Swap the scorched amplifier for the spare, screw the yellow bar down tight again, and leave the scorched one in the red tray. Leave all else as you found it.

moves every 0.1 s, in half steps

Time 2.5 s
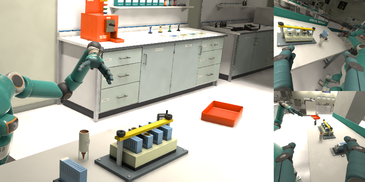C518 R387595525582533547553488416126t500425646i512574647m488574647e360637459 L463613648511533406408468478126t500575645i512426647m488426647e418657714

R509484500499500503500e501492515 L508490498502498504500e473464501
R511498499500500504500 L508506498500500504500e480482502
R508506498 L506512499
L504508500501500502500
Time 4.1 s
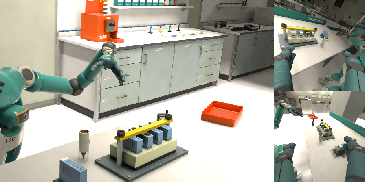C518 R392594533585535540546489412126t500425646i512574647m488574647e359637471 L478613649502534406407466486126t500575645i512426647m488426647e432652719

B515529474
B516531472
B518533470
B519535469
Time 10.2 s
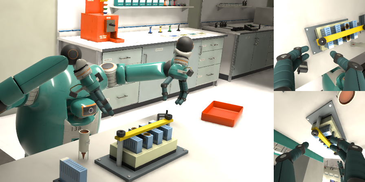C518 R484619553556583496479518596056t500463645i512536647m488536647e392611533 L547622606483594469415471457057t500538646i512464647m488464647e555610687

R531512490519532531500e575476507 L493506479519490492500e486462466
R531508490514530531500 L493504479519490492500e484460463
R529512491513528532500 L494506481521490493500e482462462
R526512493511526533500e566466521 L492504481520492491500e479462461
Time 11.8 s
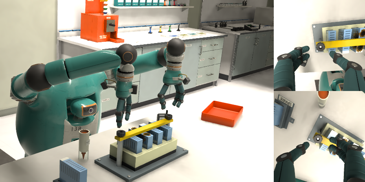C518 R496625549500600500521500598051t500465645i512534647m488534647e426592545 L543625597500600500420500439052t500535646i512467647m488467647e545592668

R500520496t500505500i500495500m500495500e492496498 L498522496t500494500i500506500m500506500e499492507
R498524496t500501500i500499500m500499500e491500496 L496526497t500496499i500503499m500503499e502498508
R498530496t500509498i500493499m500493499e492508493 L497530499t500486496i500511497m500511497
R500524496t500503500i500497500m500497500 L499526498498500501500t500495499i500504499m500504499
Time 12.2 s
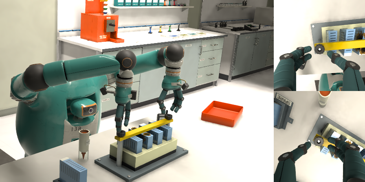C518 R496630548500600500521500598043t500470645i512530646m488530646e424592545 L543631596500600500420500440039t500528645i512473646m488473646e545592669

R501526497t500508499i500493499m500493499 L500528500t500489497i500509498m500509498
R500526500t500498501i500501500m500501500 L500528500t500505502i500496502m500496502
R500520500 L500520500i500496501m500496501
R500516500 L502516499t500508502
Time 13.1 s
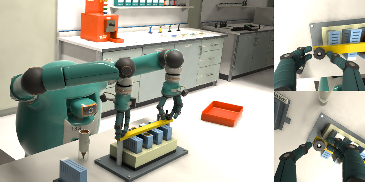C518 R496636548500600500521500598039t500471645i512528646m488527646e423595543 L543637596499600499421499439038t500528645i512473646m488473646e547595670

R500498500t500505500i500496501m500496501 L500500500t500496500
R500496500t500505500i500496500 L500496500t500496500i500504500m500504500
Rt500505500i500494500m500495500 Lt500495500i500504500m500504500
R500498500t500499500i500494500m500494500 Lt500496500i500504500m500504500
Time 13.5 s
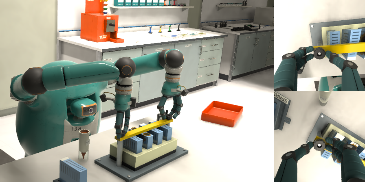C518 R496636548500600500521500598030t500476646i512523647m488522647e423594543 L543637596499600499420499439030t500524645i512477646m488477646e547594670

Rt500499500m500494500 Lt500501500i500504500m500504500
R500498500500498500500i500495500m500494500 Li500504500m500504500
R500500500500494500500i500494500m500500499 L500500500500494500500i500504500m500504500
R500500500500488500500i500494500 L498500501500486500500i500499500m500504500
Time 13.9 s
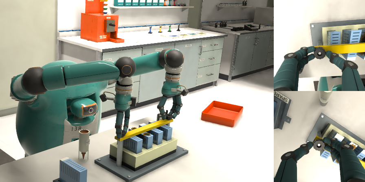C518 R496636548500600500518500598028t500474646i512518647m488520647e423594543 L543636596500600499422499437028t500526646i512481647m488481647e547594670

R497500499500476500500t500507498i500495498m500493498 L498500501500476500500i500500501m500499500
R497500499500462500500t500521493i500486494m500483495 L498500501501466502500t500486496i500510497m500509497
R497500499500436500500t500523491i500485493m500481494 L498500501501448502500t500474489i500520492m500518492
R499500498500412500500t500524490i500484493m500481493 L498500501500432500500t500477491i500518493m500517494
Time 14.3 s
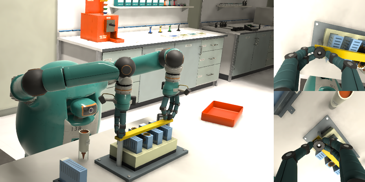C518 R496636548500600500480500598023t500477645i512516646m488518646e423596543 L543637596499600500446499416023t500523645i512481646m488484645e547594670

R499500498502400499500t500526488i500482492m500478491 L500498500500424500500t500478491i500518493
R500500500502398499500t500527487i500480491m500477490 L500498500500422500500t500477490i500519492m500515494
R500500500499396498500t500528487 L500498500500422500500t500475489i500521491m500516493
R501500502499396498500t500531484i500478489m500474488 L500498500500422500500t500472487i500523490m500519492e494484501
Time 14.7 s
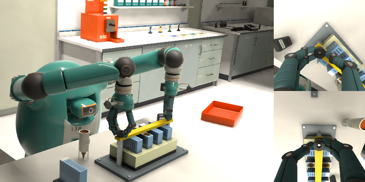C518 R496636547501600500418500557022t500477645i512515646m488518646e424598542 L542636596499600500501500400023t500523645i512482646m488484645e546592670

R501500502500396500500t500532483i500476488m500473487e499492503 L500498500500422500500t500475489i500520491m500516493
R500500504500396500500t500533483m500472487 L503498501500424500500t500477490i500519492m500515494
R500498504500396500500 L503498501500424500500
R500498504500396500500 L503498501500422500500t500474488i500522491m500518493
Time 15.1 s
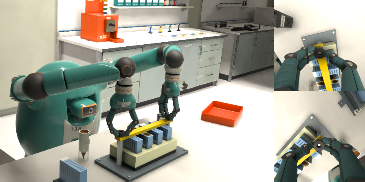C518 R496636547500600500401500483022t500478645i512515646m488517646e424598542 L542636596499600500556500417023t500522645i512481646m488484646e545589670

R498500505500396500500e497500499 L504498503500422500500t500471486i500525489m500520491
R498500505502396499500e495486503 L504498503500422500500t500468483i500527487m500523489
R498500505502396499500 L503498505500422500500
R497500506500396500500 L503498505499422498500
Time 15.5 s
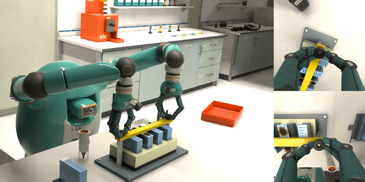C518 R497636547500600501441501419022t500478645i512515646m488517646e424598542 L543636595499600499592501461022t500522644i512481646m488484645e544587671

R496500505499396498500 L503498505502422499500t500469484
R496500505500396500500e496492500 L503498505502424499500e490486503
R496500505500396500500 L501498506500424500500
R495500503500396500500 L501498506500422500500
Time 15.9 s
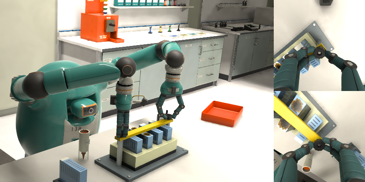C518 R497636547501600500515500401022t500478645i512515646m488517646e424598542 L543636595499600499598501518022t500522644i512481646m488484645e542585671

R495500503503396501500 L501498506502422499500
R495500503501398502500e496494502 L499498507502422499500
R494500501500398500500e492486502 L498498505500422500500
R494500501500396500500 L498498505500424500500
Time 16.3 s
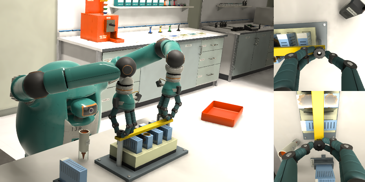C518 R497636548501600500573500432022t500478645i512515646m488518646e424597542 L543636596499600499577501564022t500522644i512481646m488484645e541582671

R496500500500396500500 L498498505502424499500e488482500
R495500498500404500500t500525489i500481492m500478491 L498498505502428499500t500476489i500522491m500518492
R495500498500436500500t500509497i500494498m500492498 L497498504500450500500t500492497i500508498m500506498
R496500497501474502500t500499500i500501500m500501500 Lt500501500i500499500m500499500
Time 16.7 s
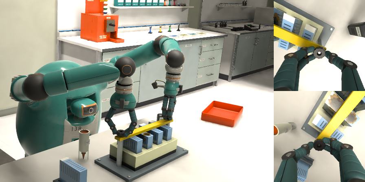C518 R496636548501600500600499493023t500477645i512516646m488519647e424599542 L543636596500600499536501593024t500522644i512480647m488483646e539579671

R496498497501504502500t500498500i500502500m500502500 L497496504503504501500t500502500i500498500m500498500
R496496497500526500500t500497500i500502500m500502500 L497496504503526501500t500503500i500497500m500498500
R497498499498562501500t500496500i500503500m500503500 L496496502500562500500t500504500i500497500m500497500
R497498499499594503500t500494500i500509499m500507499 L496498502500594500500t500505501i500494500m500492500
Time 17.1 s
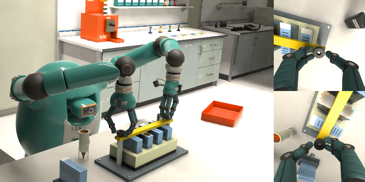C518 R496635548501600500596500472030t500474645i512520647m488522647e424599542 L543636596499600499555501583030t500525644i512477647m488479646e540580671

R499500498501608502500t500497500i500510499m500508499e496484505 L498500501502608499500t500503501i500495500m500491500
R499500498500610500500i500510499 L499502498500610500500i500497500m500491500
R500498500498610501500i500503500m500502500 L499500498500610500500m500497500
R501500502500610500500 L500500500500608500500
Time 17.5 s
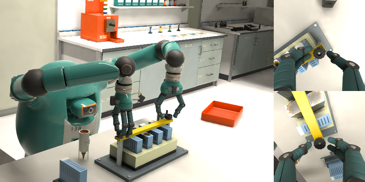C518 R496635548500600500536500407041t500471645i512530646m488529646e424596543 L543636596499600500600501507040t500528645i512472647m488470646e542584671

R500500500500608500500i500498501 L500500500499608498500m500502500
R499500498500608500500 L500500500499610498500t500501500e506510499
R500498500500610500500e498482505 L498500501500610500500
R500500500500610500500 L498500501500608500500
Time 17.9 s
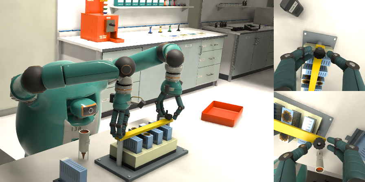C518 R496635547501600501456501410040t500471645i512528647m488528646e423593544 L543636596499600500573500432040t500529645i512472647m488472646e544587671

R500498500498608501500 L500500500500608500500
R500500500499608503500 L500500500500608500500
R501500502500608500500e498480508 L499500498500608500500
R500500500500608500500 L499500498500610500500
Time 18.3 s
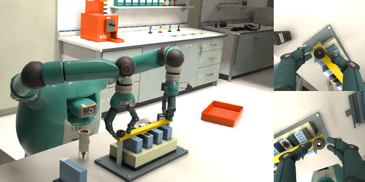C518 R496635548500600500405501469040t500471645i512528647m488528646e422590545 L543636596499600500501500400040t500529645i512472647m488472646e545591670

R500498500500610500500 L500500500499610498500
R500500500500610500500 L500500500499608498500e503508501
R500500500500608500500 L500500500500608500500
R500500500501608502500 L500498500500610500500
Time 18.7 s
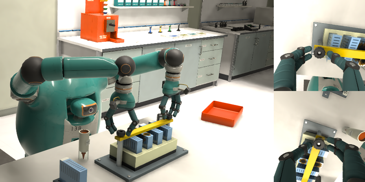C518 R496635548501600500412501548040t500471645i512528647m488528646e421586546 L543635596499600499428499431040t500529645i512472647m488472646e546593670

R499502498501610502500 L500502500500608500500
R500500500498610501500 L500500500500608500500
R498498501498608501500 L500500500500610500500
R500500500500608500500e497480511 L500500500500610500500
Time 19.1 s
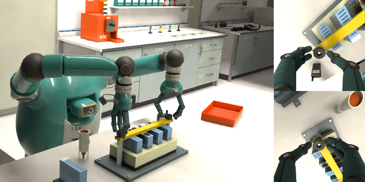C518 R496635548500600500475500597040t500471645i512528647m488528646e421584548 L543636596499600500400499505040t500529645i512472647m488472646e547597669

R500500500500608500500 L500500500499608498500e502504499
R500500500501608502500 L500500500500608500500
R500498500501610502500 L498498501500608500500
R500504500500610500500 L500506500500610500500e500496500
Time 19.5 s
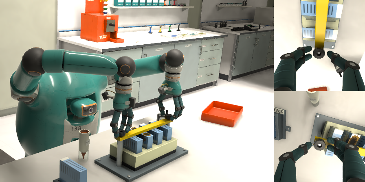C518 R496635548500600501554499584040t500471645i512528647m488528646e421580551 L543636596499600500435500576040t500529645i512472647m488472646e548599668

R500504500498608501500 L500504500500610500500
R500502500500602500500t500503501i500495500m500497501 L500500500500602500500t500496500i500505499m500504500
R500500500500566500500t500504501m500496501 L499500498500566500500i500506499
R500500500500526500500t500504500i500495500m500496500 L500500500500526500500t500496500m500505500
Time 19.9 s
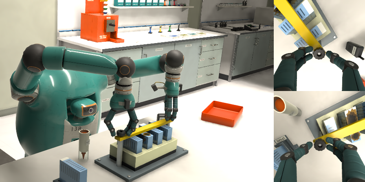C518 R496636548500600500592499539034t500474646i512524647m488526647e421577553 L543636596499600500489500599033t500526645i512476646m488475646e548599668

Rt500505500i500495500m500494500 L500500500t500496500i500505500m500504500
Rt500506500i500495500m500494500 Lt500496500i500504500m500504500
Ri500495500m500495500 Lt500496500i500504500m500504500
Rt500502500i500495500m500498500 Lt500501500i500499500m500504500
Rt500508497i500494498m500493498 Lt500494498i500504499m500504499
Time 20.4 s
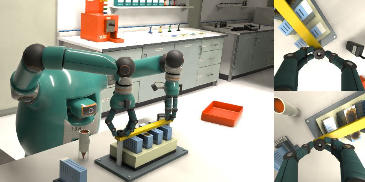C518 R496636548501600500592499539026t500478646i512520647m488522647e421577553 L543636596499600500490500600028t500524646i512479647m488479647e548599668

R499500498500492500500t500522491i500484494m500483494 L500500500500492500500t500481492i500514495m500513495
R499500498500478500500t500533482i500475488m500474488 L500500500500478500500t500469486i500523491m500522491
R500500500500444500500t500534481i500473487m500473487 L500500500500444500500t500475489i500518493m500518493
R500498500500410500500i500472487m500472487e501510493 L500498500500410500500i500518493m500518493e496484505
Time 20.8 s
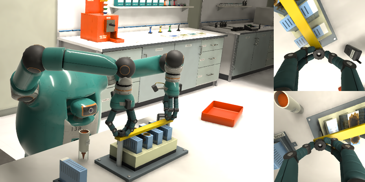C518 R496636548501600500582499557022t500480645i512519646m488520646e421578552 L543636596499600500470500595023t500521645i512481646m488480646e548599668

R500498500500394500500i500473488m500472488 L500498500500394500500t500474488i500520492m500520492
R501498502500392500500 L500498500500392500500
R499498503502392499500 L500498500500390500500i500521492m500521492
R499498503502390499500 L503498501500390500500t500473487
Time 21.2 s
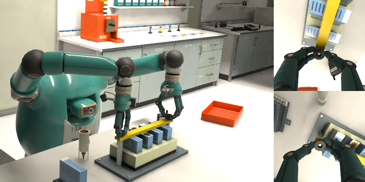C518 R496636547500600500527500596022t500480645i512518646m488520646e421582549 L543636596499600500416500554023t500521645i512481646m488480646e547596669

R499498503500390500500 L501498502500390500500t500472486i500522491m500522491e494480506
R498498505500390500500e502510495 L501498502500390500500t500470485i500523490m500523490
R498498505500390500500 L501498502500390500500t500467483i500525489m500525489
R497498504500390500500 L501498502500390500500
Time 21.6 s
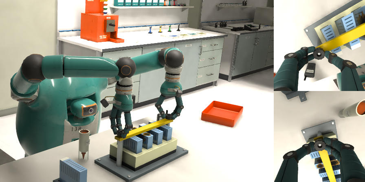C518 R496636547500600500439500580022t500480645i512518646m488519646e422585547 L543636596500600500406499465023t500521645i512482646m488481646e546592670

R497498504500390500500 L502498504500392500500
R496498505500390500500 L500498504500392500500
R496498505500390500500 L500498504500390500500
R495498503502390499500 L499498503500390500500
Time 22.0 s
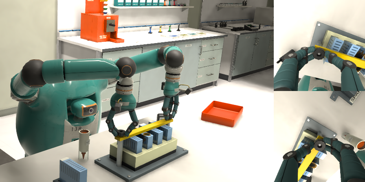C518 R497636547501600500400501510022t500480645i512518646m488519646e422589545 L543636596500600499461499408023t500521645i512482646m488481646e545590670

R495498503500390500500e500510496 L499498503500390500500e490480503
R495498503500390500500 L499498503501390502500
R495498503500390500500 L499498503501390502500
R495498503500392500500 L499498503500392500500
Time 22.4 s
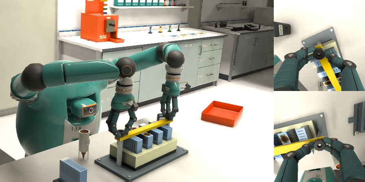C518 R497636547501600500425501434022t500480645i512518646m488519646e423592544 L543636596499600500541500409022t500521645i512482646m488481646e543587671

R496498500500392500500 L497498504500392500500
R496498500500390500500e503508496 L499498503500390500500e490478503
R496498500500390500500 L498498501500390500500
R496498500500390500500 L498498501500390500500
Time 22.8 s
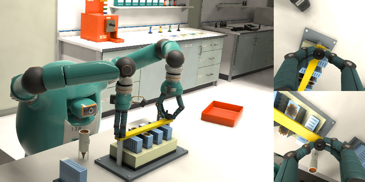C518 R497636548501600500497500400022t500480645i512518646m488519646e423594543 L543636596499600500595500468022t500521645i512482646m488481646e541583671

R496498500500390500500 L498498501500392500500
R497498499500392500500 L498498501500392500500
R497498499500392500500 L498498501500390500500e485478501
R497498499500390500500 L500498500500390500500
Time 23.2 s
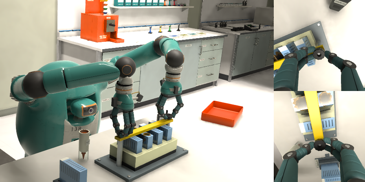C518 R496636548501600500570500429022t500480645i512518646m488519646e424598542 L543636596499600500588501547022t500521645i512482646m488481646e539579671

R499498498500390500500 L500498500500390500500
R499498498500398500500t500527488i500480492m500480492 L500498500500398500500t500475488i500519492m500520492
R499498498500432500500t500510497i500493498m500493498e500500500 L502498499500432500500t500491497i500507498m500507498
R500498500500472500500t500499500i500501500m500501500 L502498499500472500500t500501500i500499500m500499500
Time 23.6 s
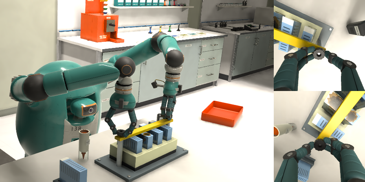C518 R496636548501600500600499490022t500480645i512519647m488520647e424599542 L543636596499600500538500592023t500521645i512481646m488480646e536576671

R500496500500502500500t500498500i500502500m500502500 L503496501500502500500t500502500i500498500m500498500
R500494500501526502500t500497500i500503500m500503500 L503494501500526500500t500503500i500497500m500497500
R500496500501562502500t500496500i500503500m500503500 L500496500500562500500t500503500i500497500m500497500
R500498500500592500500t500493500i500507500m500506500 L500498500500592500500t500505500i500495500m500495500
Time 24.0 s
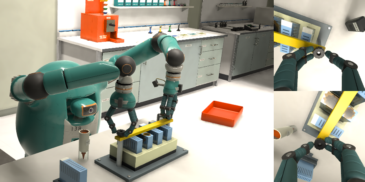C518 R496635548500600501595500470030t500476645i512522647m488523647e424598542 L543635596499600500556501583030t500524645i512477646m488477646e537577671

R500500500500604500500t500495500m500505500 L500500500500606500500i500495500
R500500500500608500500 L500500500500608500500e509512500
R500500500498610501500i500501500e496482505 L500500500500608500500
R500498500498608501500 L498500501499608498500m500499500
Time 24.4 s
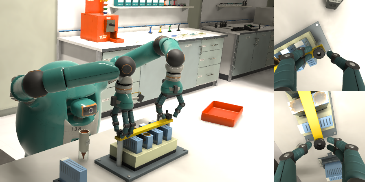C518 R496635548501600500554500416040t500471645i512528647m488528647e424596543 L543636596499600500596501527038t500528645i512473646m488473646e540580671

R498496501500608500500 L498498501499610498500
R500500500500610500500 L500502500500610500500
R500502500500610500500 L499500498500608500500
R500500500500608500500 L499500498500608500500
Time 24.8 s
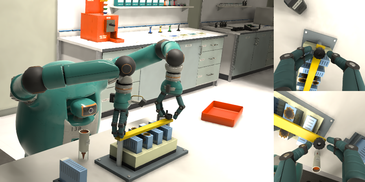C518 R496635548500600500466500406040t500471645i512528647m488528647e423593544 L543635596499600499580500440039t500529645i512472646m488473646e542584671

R500498500500608500500e497482506 L500500500500610500500
R500498500500610500500 L500500500500610500500
R500500500501610502500 L500500500499608498500e505510502
R500500500501608502500 L497500499499608498500
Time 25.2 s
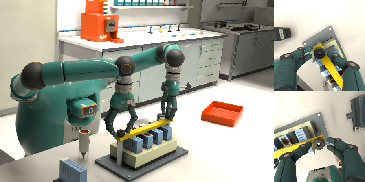C518 R496635548500600500413500451040t500471645i512527647m488528647e422590545 L543635596499600500521500402039t500529645i512472646m488473646e544588671

R500500500500608500500 L498498501500608500500
R500500500498608501500 L500500500500610500500
R500500500498608501500e497478511 L502500499500610500500
R500500500500610500500 L500500500500608500500
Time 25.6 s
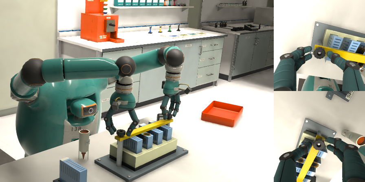C518 R496635547500600500408500539040t500471645i512527647m488528647e422587546 L543635596499600500435499424039t500529645i512472646m488473646e546591670

R498500501500610500500 L498500501500608500500
R500500500501608502500 L497500499499608498500e504508498
R500498500501608502500 L499500498499610498500
R500500500498608501500 L502498499500610500500
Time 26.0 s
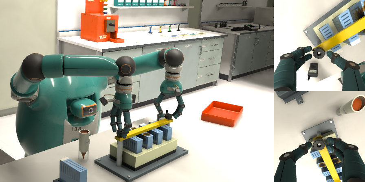C518 R496635548500600501466499594040t500471645i512527647m488528647e422584548 L543635596500600499400500495039t500529645i512472646m488473646e547594669

R500500500498608501500 L500500500500608500500
R500500500500610500500e496478514 L500500500500608500500
R500500500500610500500 L500502500500608500500
R500500500500608500500 L500502500500608500500
